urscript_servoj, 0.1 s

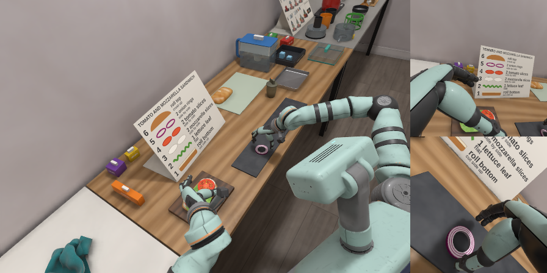R joints 125 77 -103 105 95 -51 56, 643 -197 50, 1 1 -100, 94 34 1, 68, tips 13 -1 104, 20 79 105, 5 80 105. L joints 26 101 51 136 116 -82 145, 449 207 309, 40 -77 -49, -87 -49 6, 81, tips 13 10 103, 18 -89 104, 3 -89 105. Torso joints 75. Base. Camera 73 400 887, 63 -35 -69, -56 -82 -9
servoj([2.1743, 1.3370, -1.7916, 1.8296, 1.6526, -0.8854, 0.9807]) # right
rq_move(40) # right
set_thumb([0.013, -0.001, 0.104]) # right
set_index([0.020, 0.079, 0.105]) # right
set_middle([0.005, 0.080, 0.105]) # right
servoj([0.4568, 1.7644, 0.8830, 2.3815, 2.0191, -1.4267, 2.5272]) # left
rq_move(0) # left
set_thumb([0.013, 0.010, 0.103]) # left
set_index([0.018, -0.089, 0.104]) # left
set_middle([0.003, -0.089, 0.105]) # left
set_torso([0.075])
set_base([0.000, 0.000, 0.0000])

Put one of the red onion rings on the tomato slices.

servoj([2.1728, 1.3289, -1.8033, 1.8270, 1.6386, -0.8726, 0.9847]) # right
set_thumb([0.013, -0.001, 0.105]) # right
set_index([0.020, 0.079, 0.106]) # right
set_middle([0.005, 0.080, 0.104]) # right
servoj([0.4548, 1.7622, 0.8799, 2.3840, 2.0150, -1.4239, 2.5268]) # left
set_base([0.000, 0.000, 0.0001])
